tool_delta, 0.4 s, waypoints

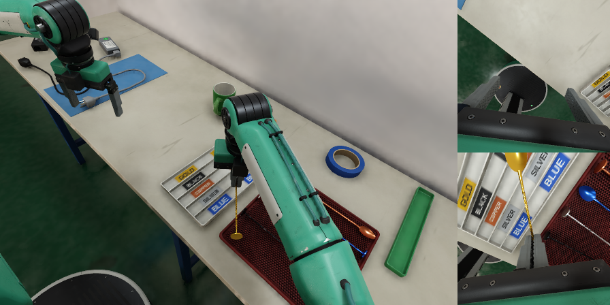R 54 509 357, 0 100 -1, 100 0 -2, 2. L -305 432 516, -1 100 0, 97 1 -22, 110. Camera 614, 5 75 66, 100 -7 0

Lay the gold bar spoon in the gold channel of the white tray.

R594442507501500557498 L500500500
